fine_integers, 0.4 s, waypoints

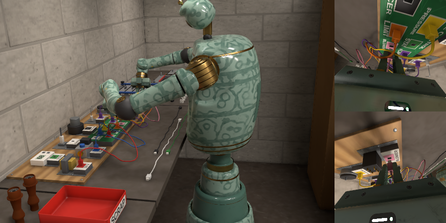R 498 -408 78, 1 57 -82, -100 2 0, 15. L 502 -73 79, 1 -57 -82, 100 -1 2, 15. Base. Camera -90 1532 641, 20 -93 -31, -98 -20 -4
49835,-40800,7801,-18497,18968,5802,1476,50171,-7322,7851,18827,18537,-5701,1478,0,0,0

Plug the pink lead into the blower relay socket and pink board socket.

49822,-40358,6567,-18499,18970,5813,0,50327,-7488,6534,18843,18512,-5694,0,14,-1,1
